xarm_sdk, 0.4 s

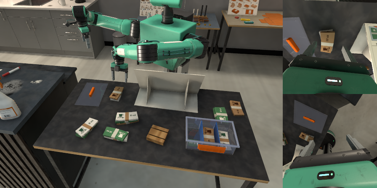R 423 -418 324, 0 -1 -100, -39 -92 1, 110. L 384 -162 102, 20 10 -97, -37 93 2, 87. Base. Camera 1127 690 893, -58 -51 -64, -64 77 -2
right.set_servo_cartesian([423.4, -418.1, 323.8, 179.5, -0.2, -23.0])
right.set_gripper_position(850)
left.set_servo_cartesian([383.5, -162.2, 101.6, 178.9, 13.0, -158.8])
left.set_gripper_position(668)
base.move(0.0, 0.0, 0.0)

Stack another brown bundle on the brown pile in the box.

right.set_servo_cartesian([423.1, -417.7, 323.9, 179.4, -0.2, -23.0])
left.set_servo_cartesian([389.2, -167.1, 86.9, 179.1, 13.3, -155.7])
base.move(0.1, -0.1, 0.0)
